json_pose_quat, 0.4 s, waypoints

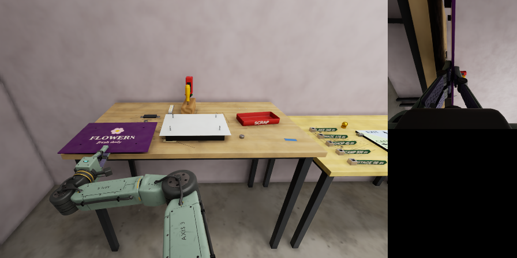R 871 365 38, 100 -5 4, -4 0 100, 4. Base. Camera 248 -1 478, 88 -1 -48, -1 -100 0
{"arm": {"position": [0.871, 0.365, 0.038], "rotation": [0.523, 0.503, 0.478, 0.495], "gripper": 0.004}, "base": [0.000, 0.000, 0.000]}

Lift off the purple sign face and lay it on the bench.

{"arm": {"position": [0.870, 0.365, 0.015], "rotation": [0.520, 0.506, 0.480, 0.493], "gripper": 0.000}}
